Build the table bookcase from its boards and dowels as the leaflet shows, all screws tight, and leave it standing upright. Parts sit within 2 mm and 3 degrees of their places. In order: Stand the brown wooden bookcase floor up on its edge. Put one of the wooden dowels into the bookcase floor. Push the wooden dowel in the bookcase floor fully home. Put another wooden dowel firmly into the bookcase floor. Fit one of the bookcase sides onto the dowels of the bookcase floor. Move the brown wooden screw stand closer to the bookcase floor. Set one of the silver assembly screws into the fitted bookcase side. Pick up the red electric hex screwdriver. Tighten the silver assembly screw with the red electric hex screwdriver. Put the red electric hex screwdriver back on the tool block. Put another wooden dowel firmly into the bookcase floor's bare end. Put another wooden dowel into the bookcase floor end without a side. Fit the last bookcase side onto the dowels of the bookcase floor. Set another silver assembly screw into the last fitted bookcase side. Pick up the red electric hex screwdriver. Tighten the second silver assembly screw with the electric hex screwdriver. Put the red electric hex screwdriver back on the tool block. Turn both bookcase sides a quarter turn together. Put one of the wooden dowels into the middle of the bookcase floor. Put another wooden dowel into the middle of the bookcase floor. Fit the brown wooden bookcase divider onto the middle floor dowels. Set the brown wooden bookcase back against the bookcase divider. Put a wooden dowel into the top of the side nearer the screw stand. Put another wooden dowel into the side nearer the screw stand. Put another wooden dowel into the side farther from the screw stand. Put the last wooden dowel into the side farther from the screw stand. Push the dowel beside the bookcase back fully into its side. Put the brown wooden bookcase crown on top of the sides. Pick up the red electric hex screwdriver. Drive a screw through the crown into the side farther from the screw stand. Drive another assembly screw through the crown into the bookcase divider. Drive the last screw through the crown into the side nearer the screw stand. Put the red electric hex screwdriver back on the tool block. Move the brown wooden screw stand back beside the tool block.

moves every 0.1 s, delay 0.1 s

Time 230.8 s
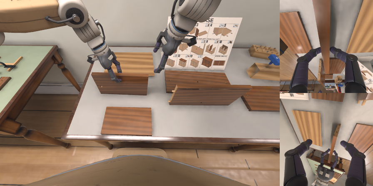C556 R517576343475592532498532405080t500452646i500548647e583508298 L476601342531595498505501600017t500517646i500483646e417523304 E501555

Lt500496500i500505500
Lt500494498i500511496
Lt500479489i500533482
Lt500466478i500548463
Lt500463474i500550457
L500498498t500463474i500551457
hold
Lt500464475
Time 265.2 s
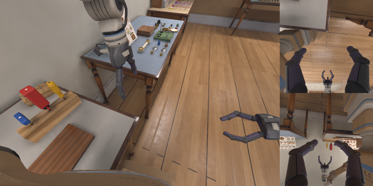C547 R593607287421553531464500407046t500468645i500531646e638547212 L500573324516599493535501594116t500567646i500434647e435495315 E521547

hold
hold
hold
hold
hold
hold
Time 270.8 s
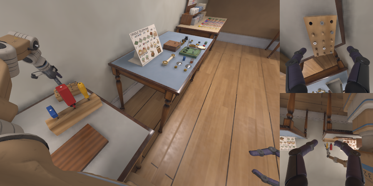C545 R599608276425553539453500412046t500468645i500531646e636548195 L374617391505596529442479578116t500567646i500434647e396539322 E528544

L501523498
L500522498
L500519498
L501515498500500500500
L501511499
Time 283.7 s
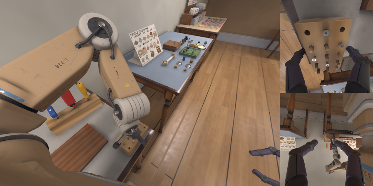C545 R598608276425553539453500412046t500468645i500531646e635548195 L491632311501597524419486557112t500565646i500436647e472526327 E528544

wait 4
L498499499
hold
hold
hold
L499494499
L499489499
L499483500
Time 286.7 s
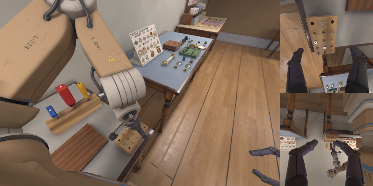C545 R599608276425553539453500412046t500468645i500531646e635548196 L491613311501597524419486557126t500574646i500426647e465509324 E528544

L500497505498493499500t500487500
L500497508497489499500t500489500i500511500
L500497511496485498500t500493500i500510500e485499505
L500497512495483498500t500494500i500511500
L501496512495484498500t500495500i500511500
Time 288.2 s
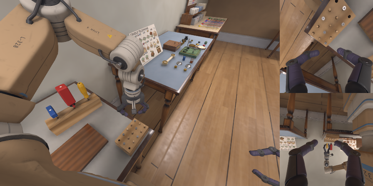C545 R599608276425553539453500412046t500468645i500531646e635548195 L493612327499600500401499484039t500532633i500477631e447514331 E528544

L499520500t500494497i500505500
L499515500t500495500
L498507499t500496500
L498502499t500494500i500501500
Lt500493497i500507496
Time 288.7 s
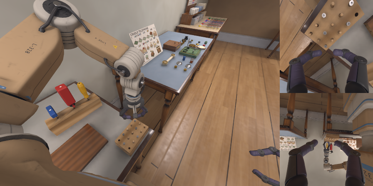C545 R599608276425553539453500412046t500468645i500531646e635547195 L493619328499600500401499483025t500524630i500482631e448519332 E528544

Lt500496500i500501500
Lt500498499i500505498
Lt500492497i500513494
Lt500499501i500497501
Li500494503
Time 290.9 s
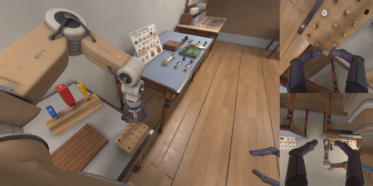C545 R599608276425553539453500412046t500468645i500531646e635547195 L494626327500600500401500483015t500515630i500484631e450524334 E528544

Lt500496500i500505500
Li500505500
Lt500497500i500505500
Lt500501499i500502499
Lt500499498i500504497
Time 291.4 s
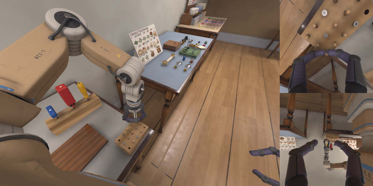C545 R599608276425553539453500412046t500468645i500531646e635547195 L494626327500600500401500483004t500511631i500490631e450524334 E528544

Lt500498498i500504497
Lt500496498i500504498
Li500505498
Lt500496498i500506497
Lt500495497i500507496
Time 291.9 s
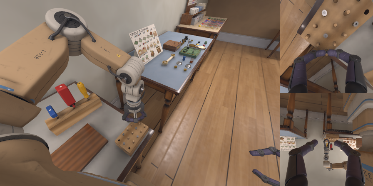C545 R599608276425553539453500412046t500468645i500531646e635547195 L494626327500600500401500483003t500511630i500491630e450524334 E528544

Li500508496
hold
hold
hold
Lt500497499i500504498
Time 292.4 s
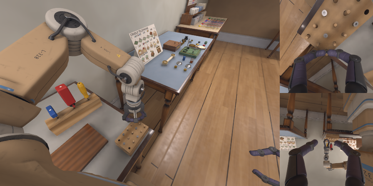C545 R599608276425553539453500412046t500468645i500531646e635547195 L494626327500600500401500483003t500511630i500491630e450524334 E528544

Lt500500499i500501500
Lt500502500i500498500
Lt500505500i500495500
Lt500505500
Lt500503500i500495500
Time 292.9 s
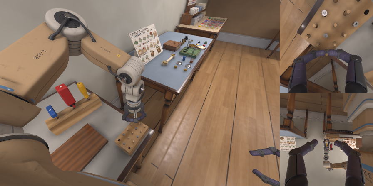C545 R599608276425553539453500412046t500468645i500531646e635547195 L494626327500600500401500483009t500514630i500488630e450524334 E528544

hold
hold
hold
hold
L499499500
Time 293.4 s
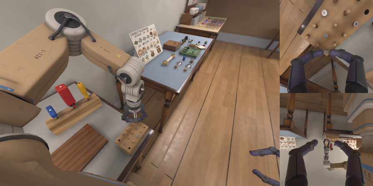C545 R599608276425553539453500412046t500468645i500531646e635547195 L494626328500600500401500483015t500516630i500484630e450524334 E528544

hold
hold
Lt500494500i500505500
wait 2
Lt500497500i500505500
Lt500502500i500505500
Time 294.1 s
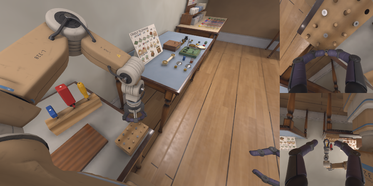C545 R599608276425553539453500412046t500468645i500531646e635547195 L494626328500600500401500483005t500510630i500489631e450524334 E528544

L499499500t500501499i500502499
Lt500498498i500504497
hold
Lt500495498i500504498
hold
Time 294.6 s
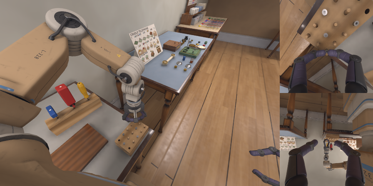C545 R599608276425553539453500412046t500468645i500531646e635547195 L494626328500600500401500483004t500511629i500491630e450524334 E528544

Lt500495498i500506497
Li500507496
Lt500494497i500508495
hold
hold
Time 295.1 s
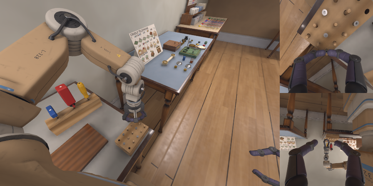C545 R599608276425553539453500412046t500468645i500531646e635547195 L494626328500600500401500483003t500510630i500490630e450524334 E528544

hold
hold
L499497500
L499494500
L499490499
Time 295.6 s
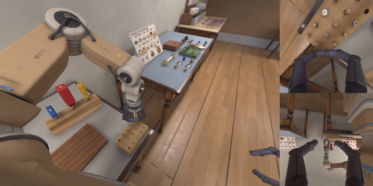C545 R599608276425553539453500412046t500468645i500531646e635547195 L494625328500600500401500483003t500510630i500490630e450524333 E528544

L499488499
L498486499
L498484500e498488497
L499483500
L499484499
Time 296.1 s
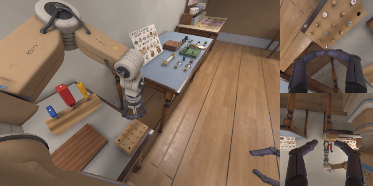C545 R599608276425553539453500412046t500468645i500531646e635547195 L494618328500600500401500483003t500510630i500490630e448518332 E528544

L499485499
L499487500
L499492499
hold
hold
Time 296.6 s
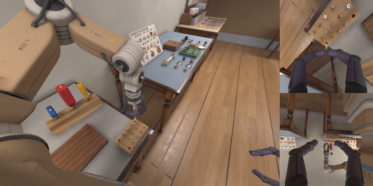C545 R599608276425553539453500412046t500468645i500531646e635548195 L494614328500600500401500483003t500510630i500490630e447515331 E528544

hold
L498495500499499498500
L498489500498498497500
L497483500496497496500
L497479500494496495500
L497475500493495494500
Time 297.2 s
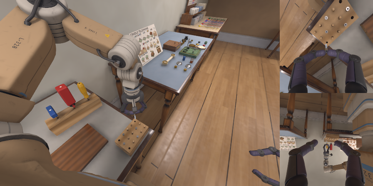C545 R599608276425553539453500412046t500468645i500531646e635548195 L493609328505600496402504480003t500510630i500490630e440514331 E528544

L497470501492493492500
L495467501490492491500e468494495
L494466501489492490500e467496494
L494467501488492489500e468501494
L494470501488492489500e470505494
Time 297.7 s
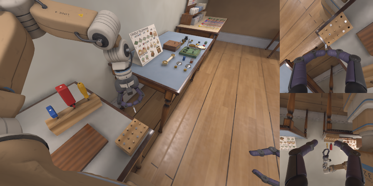C545 R599608276425553539453500412046t500468645i500531646e635548195 L492592328522596481407515465003t500510630i500490630e422512328 E528544

L494472501488491489500
L494474501488491489500
L493477501487491489500
L492480501488492489500
L492482501488492489500
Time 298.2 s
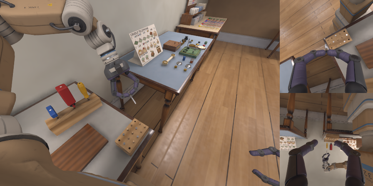C545 R599608276425553539453500412046t500468645i500531646e635548195 L490578329545583467419523446003t500510630i500491630e406517324 E528544

L493484500488492489500
L493486500488491489500
L493488500488491489500
L493490500488491489500
L494491500488491489500
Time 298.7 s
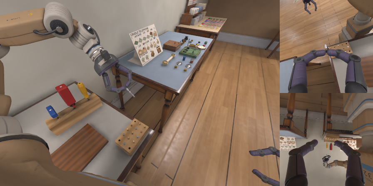C545 R599608276425553539453500412046t500468645i500531646e636548195 L487570329566563460434524429003t500510630i500491630e394527319 E528544

L494493500488492489500
L493494500488492488500
L494495500488491489500
L494496499488491489500
L494498499488491489500
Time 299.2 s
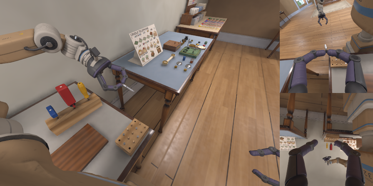C545 R599608276425553539453500412046t500468645i500531646e636548195 L485567330583539460451518415003t500510630i500491630e384537311 E528544

L495498499488491488500
L496499499488491488500
L496499499489491489500
L496500499489492489500t500494496i500507498
L497500499490493490500
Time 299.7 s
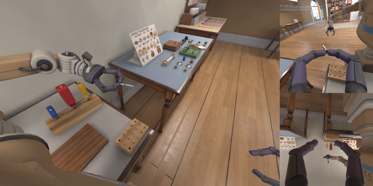C545 R599608276425553539453500412046t500468645i500531646e636548196 L483566330594514469468507405002t500510631i500492628e378542303 E528544

L498500498492494492500t500496497i500504499
L499499498495496494500t500497497i500502500
L499499499497497497500
hold
hold
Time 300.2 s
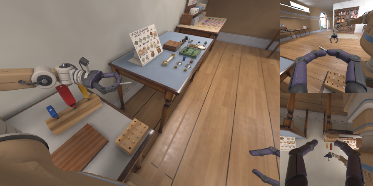C545 R599608276425553539453500412046t500468645i500531646e636548196 L482566330597501477477499403001t500511631i500493628e377544301 E528544

hold
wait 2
L501499498
hold
L500498498
hold
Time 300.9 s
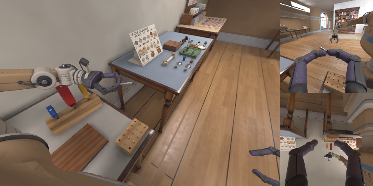C545 R599608276425553539453500412046t500468645i500531646e636548196 L483566330597500476476499403001t500511631i500493628e377544302 E528544

hold
B500500501
B496500507
B489501518
B481502532
B473502545
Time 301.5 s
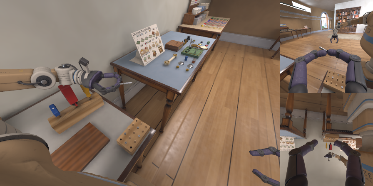C545 R599608276425553539453499412046t500468645i500531646e635547196 L482566329597501476476499403001t500511631i500493628e374544297 E528544

B466502554
B461503564
B457503572
B455502574
B454502576
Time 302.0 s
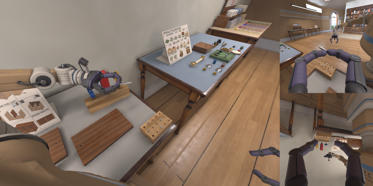C545 R599608276425553539453500412046t500468645i500531646e635548197 L483566329597500476476499403001t500511631i500493628e373544295 E528544

B454503575
B457503571
B461502565
B467502555
B472502546
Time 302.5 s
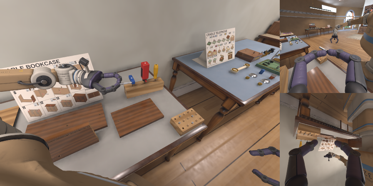C544 R599608276425553539453500412046t500468645i500531646e636548197 L483566330597500477477499403001t500511631i500493628e375544298 E528544

B480502533
B488501519
B495501509
B497505511
B494513522
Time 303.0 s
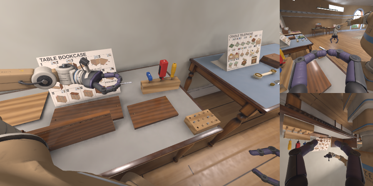C544 R599608277425553539453499412046t500468645i500531646e635548197 L483566330597501477477499403001t500511631i500493629e376544301 E528544

B490521536
B487526548
B483532559
B481536566
B479539573
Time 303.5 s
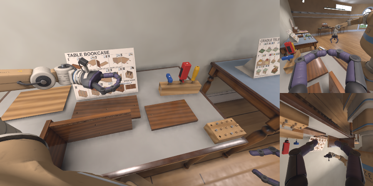C545 R599608276425553539453500412046t500468645i500531646e634548199 L482566330597500477477499403001t500511631i500493629e372544298 E528544

B477541577
B478540574
B479539572
L501499499 B480536567
B483531556
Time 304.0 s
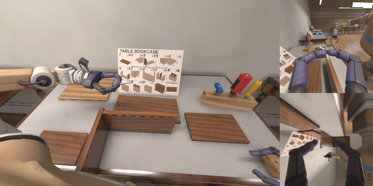C545 R599608276425553539453500412046t500468645i500531646e635548198 L483566330597500477477499403001t500511631i500493629e373544298 E528544

B487525546
B491519534
B495511519
hold
hold
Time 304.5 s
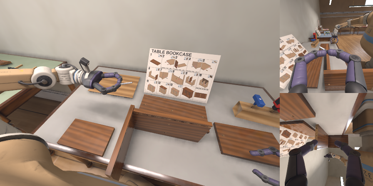C545 R599608276425553539453500412046t500468645i500531646e637548196 L483566330597500476476499403001t500511631i500493629e378544302 E528544

hold
hold
hold
hold
hold
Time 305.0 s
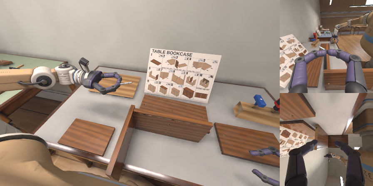C545 R599608276425553539453500412046t500468645i500531646e636548196 L483566330597500477477499403001t500511631i500493629e377544301 E528544

L491504500
L482512501
L479522502
L481529502
L485533501
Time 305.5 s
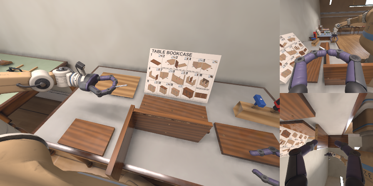C545 R599608276425553539453500412046t500468645i500531646e636548196 L476573331597500477477499403001t500511631i500493629e376544300 E528544

L489536501
L491537500
L493537500
L495536500t500496497i500503499e515518516
L495537499e515524513
